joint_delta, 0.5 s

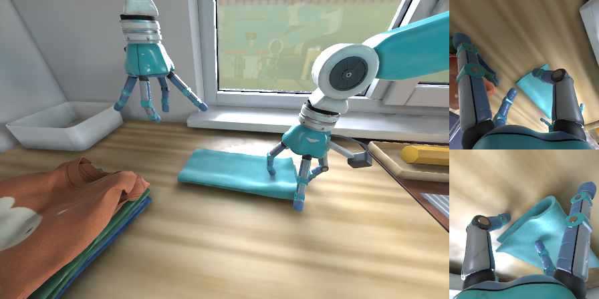R joints 73 45 -88 102 78 -63 -5, 429 -146 16, 2 11 -99, 20 97 11, 59, tips 0 -37 123, 93 0 112, 0 36 123, -97 0 108. L joints 100 41 -103 88 -74 66 59, 499 140 134, 0 0 -100, 100 -4 0, 39, tips 0 26 123, 92 0 112, 0 -26 123, -95 0 110. Torso joints 400. Base. Head 0 35. Camera 165 0 269, 82 0 -57, 0 -100 0

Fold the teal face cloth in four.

R498497500497499502500481t500509498i501500499m500486496r504500504 L500500500499500500499499t500499500i504500496m500501500r499500500 E500501
